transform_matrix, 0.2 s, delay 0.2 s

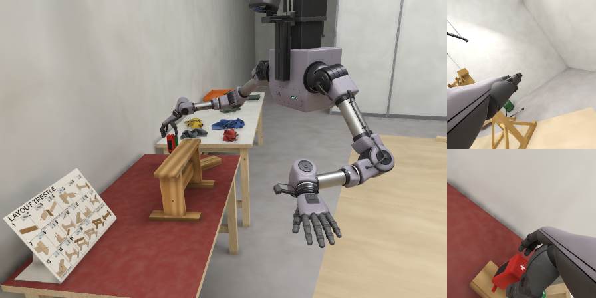R 461 -717 223, 0 0 -100, 83 -56 0, 65, tips 15 7 125, 24 87 126, 5 87 126, -14 87 122, -36 87 110. L 436 609 269, 21 42 -88, -40 -79 -47, 29, tips 55 -104 74, 30 -143 97, 5 -153 102, -20 -145 97, -44 -122 85. Base. Camera 896 1153 801, -37 -86 -34, -91 41 -6
right matrix: 0.556 0.831 -0.001 0.461 0.831 -0.556 -0.001 -0.717 -0.002 0.000 -1.000 0.223; gripper: 0.065; thumb: 0.015 0.007 0.125; index: 0.024 0.087 0.126; middle: 0.005 0.087 0.126; ring: -0.014 0.087 0.122; little: -0.036 0.087 0.110
left matrix: 0.890 -0.403 0.213 0.436 -0.455 -0.786 0.418 0.609 -0.001 -0.469 -0.883 0.269; gripper: 0.029; thumb: 0.055 -0.104 0.074; index: 0.030 -0.143 0.097; middle: 0.005 -0.153 0.102; ring: -0.020 -0.145 0.097; little: -0.044 -0.122 0.085
base: 0.000 0.000 0.000

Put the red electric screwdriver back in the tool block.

right matrix: 0.557 0.825 -0.095 0.461 0.830 -0.554 0.059 -0.718 -0.004 -0.112 -0.994 0.303; gripper: 0.066
left matrix: 0.890 -0.403 0.212 0.436 -0.455 -0.786 0.419 0.609 -0.002 -0.470 -0.883 0.269
